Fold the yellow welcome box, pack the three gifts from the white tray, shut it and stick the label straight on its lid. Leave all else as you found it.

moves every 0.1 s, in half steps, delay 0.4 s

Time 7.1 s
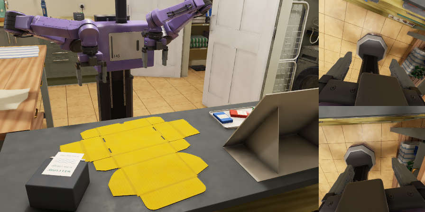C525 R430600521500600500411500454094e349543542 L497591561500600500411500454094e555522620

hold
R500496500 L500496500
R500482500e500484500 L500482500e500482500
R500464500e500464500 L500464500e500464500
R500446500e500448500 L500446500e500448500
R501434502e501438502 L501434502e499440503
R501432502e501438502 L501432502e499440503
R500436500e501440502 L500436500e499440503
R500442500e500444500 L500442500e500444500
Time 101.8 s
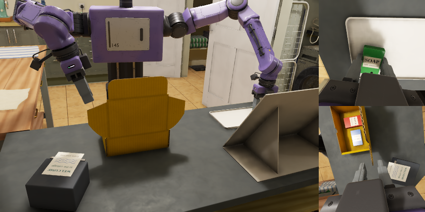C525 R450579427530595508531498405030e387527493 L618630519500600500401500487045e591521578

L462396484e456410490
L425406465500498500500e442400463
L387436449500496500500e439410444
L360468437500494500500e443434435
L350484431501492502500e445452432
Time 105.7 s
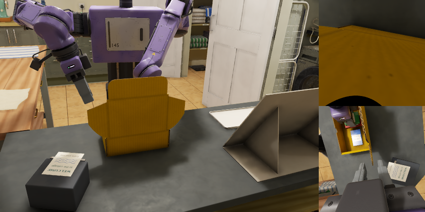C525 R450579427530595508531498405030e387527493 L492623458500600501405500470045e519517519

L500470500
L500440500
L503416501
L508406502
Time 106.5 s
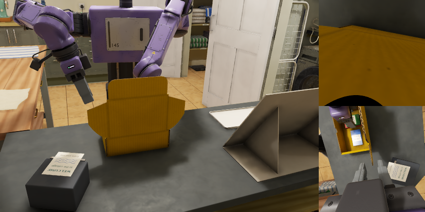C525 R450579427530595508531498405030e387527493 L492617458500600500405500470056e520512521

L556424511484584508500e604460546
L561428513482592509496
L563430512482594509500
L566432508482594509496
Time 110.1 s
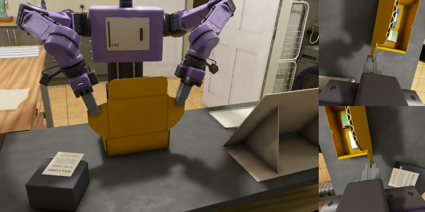C525 R454590428529595510530501405002e390531491 L518590449470595491469499595002e563519530

Le515574499
Le509574495
Le504574495
Re500500500 Le498574496
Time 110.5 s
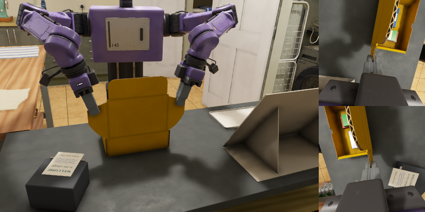C525 R454590428529595510530501405002e390531491 L518590449471595492469499595002e567530530

R501498502500506500500 L499500503501494502500e496568497
R498498510500528500500 L496498509501472502500e509540509
R498498517500556500500 L491498516500446500500
R498498530500588500500e437460527 L484498525500414500500
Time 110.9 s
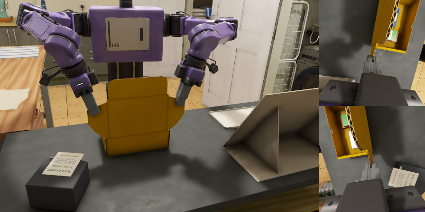C525 R454590428529595510530501405002e390531491 L518590449471595492469499595002e569544529

R502498538500610500500e443444533 L475498529500392500500
R509498543500622500500e464430535 L468498529500378500500
R517498541500626500500e497416533 L463498524500372500500
R523500540500628500500e530408531 L458500520500370500500
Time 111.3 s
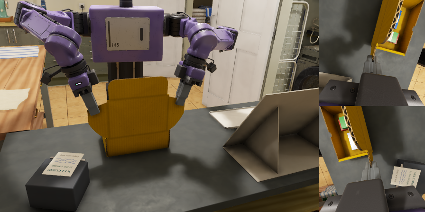C525 R454590429530595507519501402002e387529492 L518590449472595488458499591002e570549530

R529502537497626499500e563404532 L456502515496372500500
R530504534493622495500e587404535 L454504511491378500500
R529506532485610490500e600408544 L456508510482390500500
R521510534474584485500e594412554 L462512518470418498500
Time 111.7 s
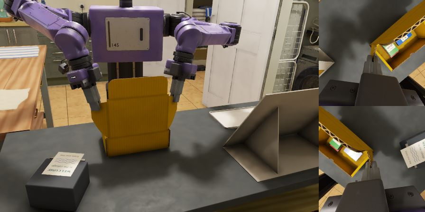C525 R455590436526595484447500415002e381515499 L513590454488595472408500539002e573542533

R510516536464556483500 L470516525459446495500
R501518536459528483500 L478520530457474491500
R493522533460510485500e597440571 L484522529458488489500
R488526533462502488500e561468542 L486524530459498488500
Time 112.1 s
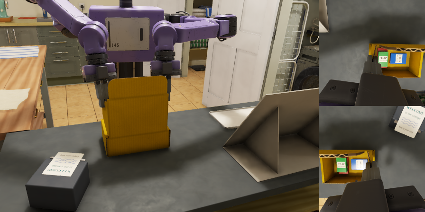C525 R460591441512593466406500467002e395499506 L506591456511593466404500471002e565535527

R486534533456496490500e497508490 L489532531455504483500e494514494
R486540533450492488500e443550440 L490538532450508479500e495534491
R486544528442484490500e420588409 L495542532445514473500e491544487
R486546525444478493500e422610405 L496544531446520467500e487546484
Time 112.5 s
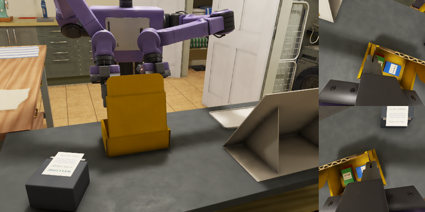C525 R460594447512582443401504485002e409488517 L503594461522582448411495455002e564533527

R491534516458482498500e444592430 L498534522461518473500e487534489
R497520511477488499500
hold
hold
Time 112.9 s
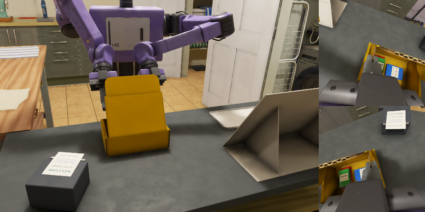C525 R457600452520560423403504478002e399499505 L502600466527562426408494461002e563539525

hold
hold
R502500499501498502516
hold
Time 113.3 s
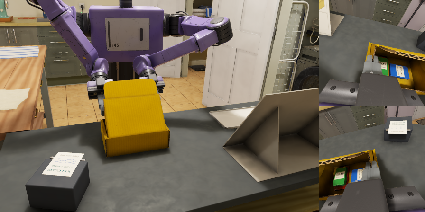C525 R456603454526548416404502471002e395507500 L502603468527549417405498467002e562541524

hold
R499500498501500502500
R498496505e492500502
R492488520e474504502
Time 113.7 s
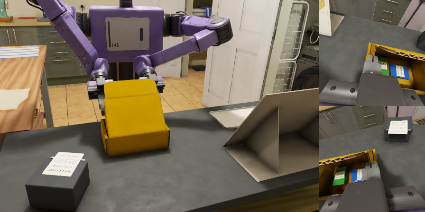C525 R456603454526548416404502471003e395507500 L502603468527549417405498467002e562541524

R489478535e452508503
R484472547e438510506
R480474540511502492500e405520512
R473482517537508471500e368524534
